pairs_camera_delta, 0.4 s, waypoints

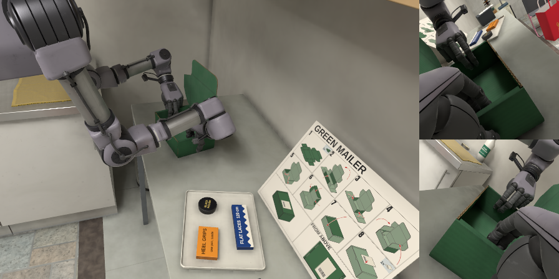R -56 15 1120, -17 65 75, -47 -72 52, 43, tips 15 18 124, 23 75 126, 5 76 125, -11 39 68, -27 38 60. L -170 -101 1272, -3 88 47, -51 -42 75, 9, tips 11 -34 125, 21 -58 123, 5 -58 122, -12 -44 57, -28 -40 51. Base. Camera 722, 7 -81 -59

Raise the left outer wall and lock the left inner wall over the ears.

R: position x=-4 y=-9 z=-4 rotation rx=-3.1 ry=+0.5 rz=+0.4 grip=+4 thumb thumb_x=+0 thumb_y=-3 thumb_z=+0 index index_x=+0 index_y=+2 index_z=+0 middle middle_x=+0 middle_y=+1 middle_z=+0 ring ring_x=+0 ring_y=+1 ring_z=+1 little little_x=+0 little_y=+0 little_z=+0 | L: position x=+1 y=-7 z=-8 rotation rx=-0.1 ry=+1.8 rz=-0.7 grip=+29 thumb thumb_x=+4 thumb_y=+16 thumb_z=-1 index index_x=+1 index_y=-17 index_z=+2 middle middle_x=+0 middle_y=-16 middle_z=+2 ring ring_x=+0 ring_y=+3 ring_z=+7 little little_x=+0 little_y=+1 little_z=+4 | base forward=+0 left=+0 turn_left=+0.0
